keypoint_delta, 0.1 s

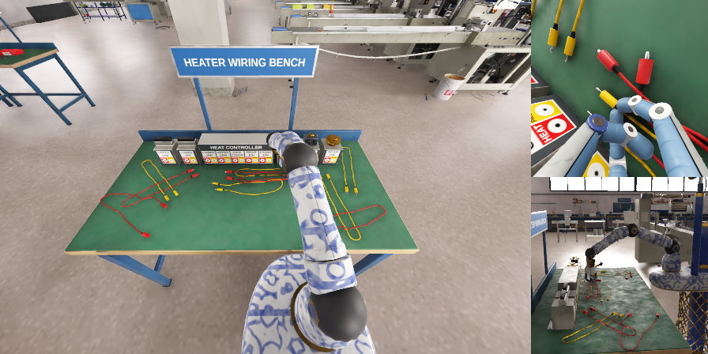R 161 697 636, 48 88 1, -87 48 -4, 13, tips 0 28 99, 8 0 143, -8 0 143. Base. Head 0 49. Camera 711, 0 75 66, 100 0 0

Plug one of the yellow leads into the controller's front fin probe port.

R499481498488506504511493504t500500500i488499493m511499494 B500500500
